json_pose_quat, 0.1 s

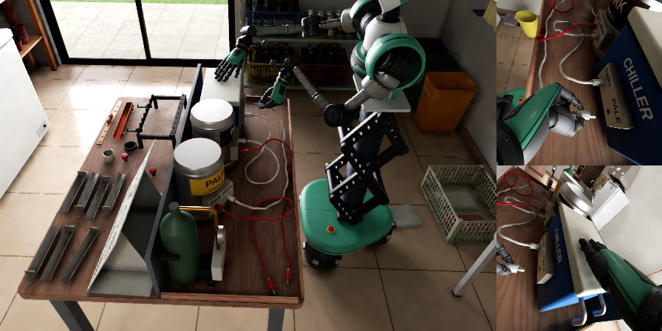R 604 -95 177, 10 16 -98, 49 85 19, 34, tips 55 104 74, 27 148 92, 5 159 94, -18 149 92, -40 122 85. L 480 -33 91, 71 -20 -68, 16 -89 42, 3, tips 10 -35 123, 18 -61 126, 7 -45 63, -10 -43 56, -22 -42 51. Base. Camera 476 1454 1080, 3 -73 -68, -100 -4 0
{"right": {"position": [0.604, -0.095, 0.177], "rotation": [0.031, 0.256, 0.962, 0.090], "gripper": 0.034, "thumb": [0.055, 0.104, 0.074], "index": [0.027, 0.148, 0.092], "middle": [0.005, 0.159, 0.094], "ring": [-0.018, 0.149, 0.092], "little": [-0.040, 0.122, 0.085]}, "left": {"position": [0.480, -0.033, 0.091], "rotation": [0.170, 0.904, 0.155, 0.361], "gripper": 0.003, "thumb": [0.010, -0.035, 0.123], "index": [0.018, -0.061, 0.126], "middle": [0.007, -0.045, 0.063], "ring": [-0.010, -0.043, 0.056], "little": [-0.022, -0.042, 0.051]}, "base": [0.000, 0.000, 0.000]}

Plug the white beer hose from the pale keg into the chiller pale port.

{"right": {"position": [0.603, -0.094, 0.165], "rotation": [0.016, 0.256, 0.965, 0.058], "gripper": 0.019, "thumb": [0.055, 0.104, 0.075], "index": [0.028, 0.143, 0.098], "middle": [0.004, 0.151, 0.105], "ring": [-0.018, 0.144, 0.099], "little": [-0.040, 0.122, 0.086]}, "left": {"position": [0.492, -0.031, 0.090], "rotation": [0.170, 0.903, 0.167, 0.356], "gripper": 0.000, "thumb": [0.018, -0.056, 0.116], "index": [0.019, -0.039, 0.117]}}
